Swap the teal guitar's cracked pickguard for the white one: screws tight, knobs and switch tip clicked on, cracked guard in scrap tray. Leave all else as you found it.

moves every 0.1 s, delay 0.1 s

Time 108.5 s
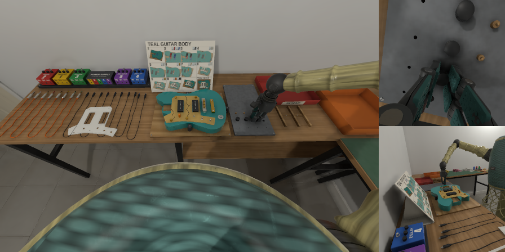C554 R596651376499600500499500600017e661526300 E507555

hold
hold
R500495500
R500487500
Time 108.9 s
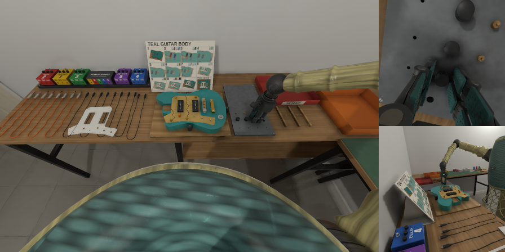C554 R596652375499600500499500600032e661526300 E507555

R498475499
R496463499e502487486
R488457499e499484488
R476459499e491480497
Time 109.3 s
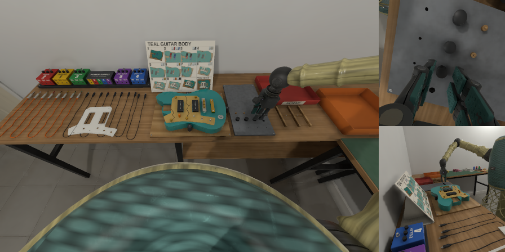C554 R596641375499600500499500600032e661522295 E507555

R461469499e482479511
R448482499e474480524
R441493498500500500497e468483532
R439498498e464485535
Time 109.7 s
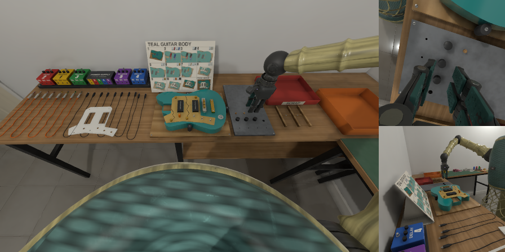C554 R580628375500600500499500600032e654513299 E507555

R438500498e461487536
R438500498e459488535
R438501498e457490534
R438500498e454492533
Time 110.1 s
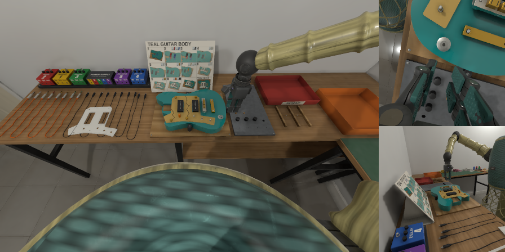C554 R553627374500600500499500600029e637506315 E507555

R438500498e454493531
R437500498500500501497e452495529
R438500498e451496527
R438500498e450498525
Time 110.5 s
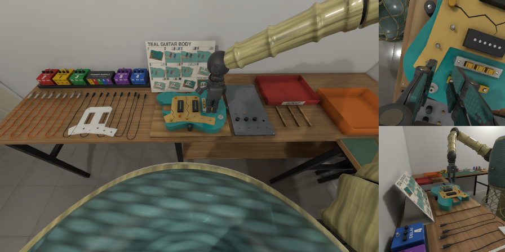C554 R526627373500600500499500600025e615502329 E507555

R440501498e451499523
R443503498e453502520
R451508498e458504517
R463515499e465509516
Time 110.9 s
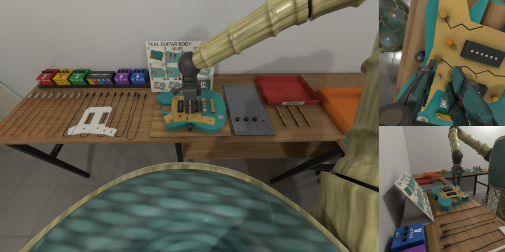C554 R500627372500600500499501600026e593501339 E507555

R477515500
R491509501
hold
hold
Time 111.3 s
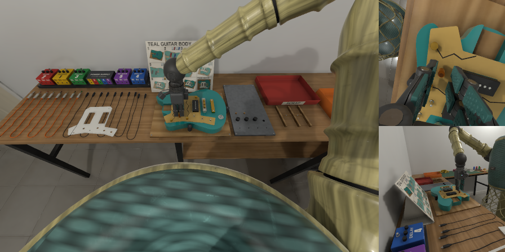C554 R488633371500600499499501600026e582504344 E507555

hold
hold
R500505500
R500511499
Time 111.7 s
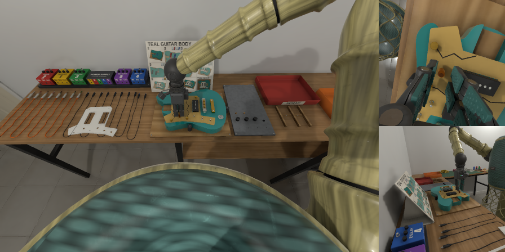C554 R488633371499600500499500600026e582504344 E507555

R500513499
R500511500
R500507500
R500503500500500500474
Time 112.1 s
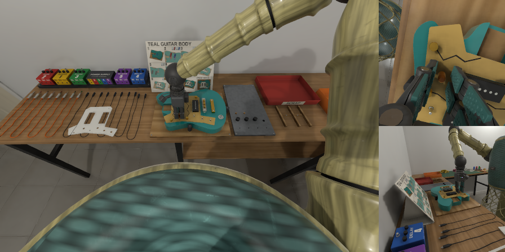C554 R489638371499600500499500600026e580506345 E507555

hold
hold
hold
hold
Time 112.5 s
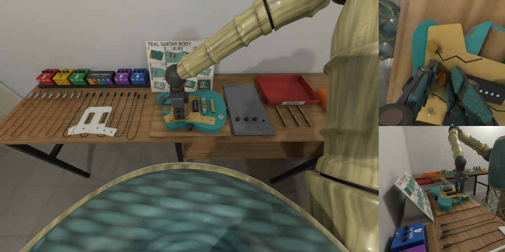C554 R489639371499600499499501600026e580507346 E507555

hold
hold
hold
R500499500
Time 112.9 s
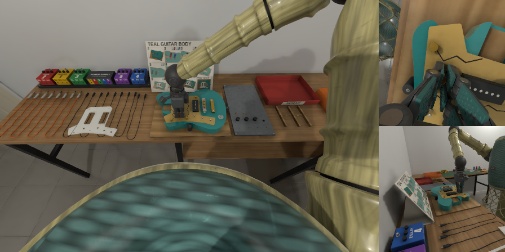C554 R489639371499600499499501600006e580507346 E507555

R500494500
R500488500e505496497
R500484500e507494495
R503483501e508493494
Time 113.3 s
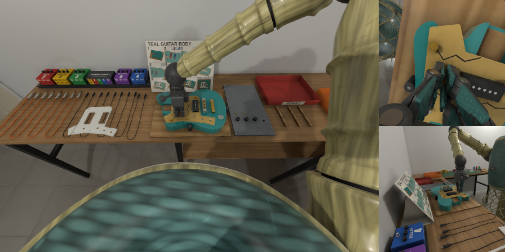C554 R489636371499600499499501600006e581506345 E507555

R517482505e521493490
R534480511e536494486
R548486516e545499485
R556494519e548504485
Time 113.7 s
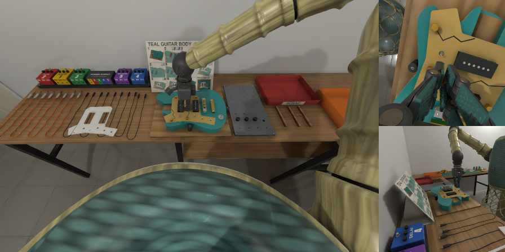C554 R499628375499600500499500600006e591503341 E507555

R558500520e547507484
R559501520e544508483
R559499520e543508482
R559499520e541509481
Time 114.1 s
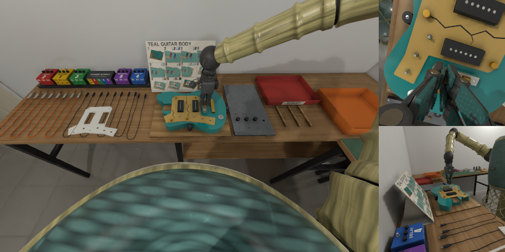C554 R525627383499600499499501600006e612506333 E507555

R559500520e538510481
R558501520e535511481
R557503520e532512482
R554506518e528514485
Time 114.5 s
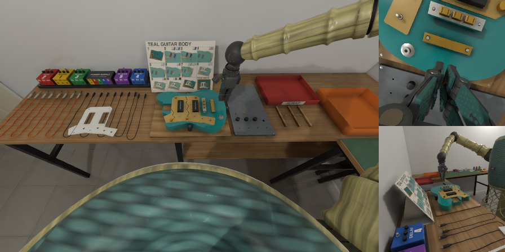C554 R551627393499600499499501600006e630511325 E507555

R544515515e520515492
R533525512e513517499
R520531508e506517505
R510532504e501515509
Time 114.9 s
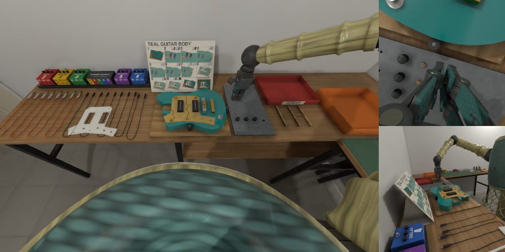C554 R569636399499600499499501600006e640518321 E507555

R503530501e498513510
R500527500e497512509
R499519500e498509507
R499510500
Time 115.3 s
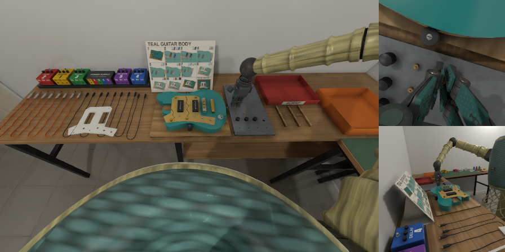C554 R571649399499600499499501600006e639524325 E507555

R500506500
R500506499
R499503500
hold
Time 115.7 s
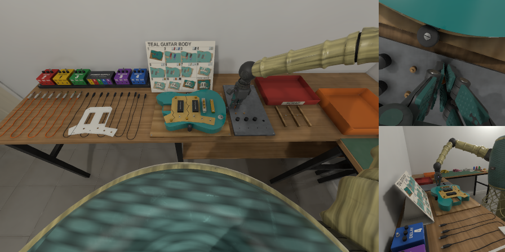C554 R571652399499600500499500600006e639526326 E507555

hold
R500501500500500500518
hold
hold
hold
